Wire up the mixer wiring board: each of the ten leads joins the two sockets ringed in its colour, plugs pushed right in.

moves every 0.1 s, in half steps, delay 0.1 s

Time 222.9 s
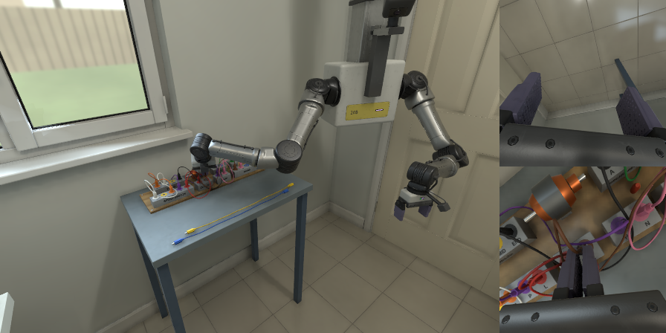C525 R444623498487585551598503521005e530596467 L646655446500600500401500485094e710620496

R502516504500500504500
R500510496
R499504494
R499500492
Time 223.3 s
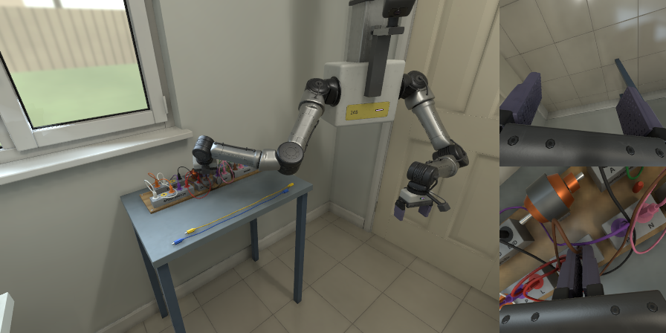C525 R444625498485585551598504521005e531598467 L646655446500600500401500485094e710620496

R499500494
R500504496
R502510498
R504516500
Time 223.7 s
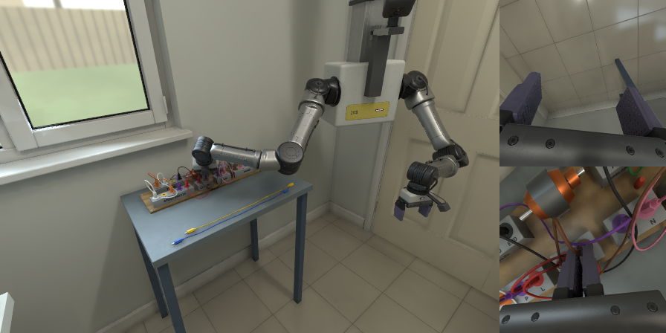C525 R444626497485585551598504521005e532598467 L646655446500600500401500485094e710620496

R504518500
R508522499
R510528499
R512530499
